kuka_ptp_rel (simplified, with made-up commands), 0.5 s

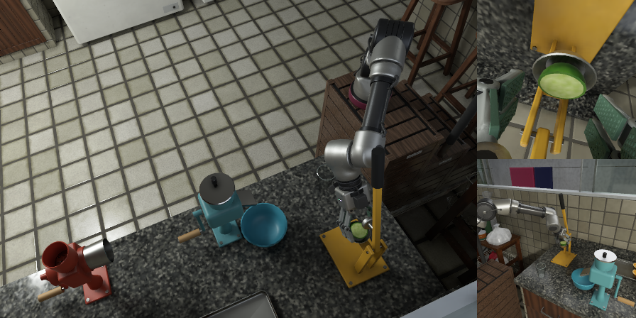R joints -48 33 74 36 48 -61, 720 505 184, 0 64 -77, -100 -1 0, 80. Camera 1113 771 1220, -13 -53 -84, -92 38 -10

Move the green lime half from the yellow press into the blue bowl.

PTP_REL {A1 -0.07, A2 0.35, A3 -0.21, A4 0.00, A5 -0.08, A6 0.02}
GRIP(48.7)
